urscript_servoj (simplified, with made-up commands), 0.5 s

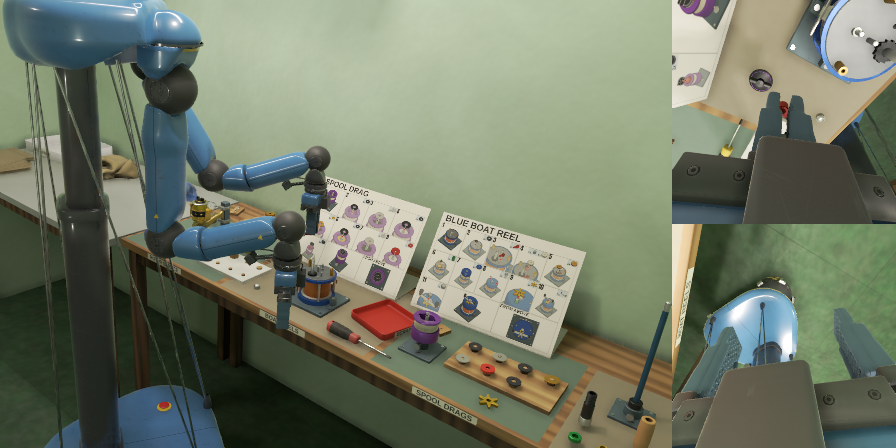R joints 35 -9 121 0 -112 -14, 316 -383 130, 0 0 -100, -36 -93 0, 94. L joints -28 25 88 0 -113 -13, 513 -18 184, 0 1 -100, -66 -75 0, 10. Torso joints 749. Base. Camera -90 -1574 862, 37 85 -36, 93 -37 8
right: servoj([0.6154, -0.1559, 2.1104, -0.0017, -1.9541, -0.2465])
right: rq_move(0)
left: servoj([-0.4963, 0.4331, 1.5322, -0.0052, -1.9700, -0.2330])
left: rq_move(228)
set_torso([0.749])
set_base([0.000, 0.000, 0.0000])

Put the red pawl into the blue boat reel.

left: servoj([-0.6876, 0.6032, 1.2770, 0.0029, -1.8826, 0.0178])
left: rq_move(255)
set_base([0.000, 0.000, 0.0002])
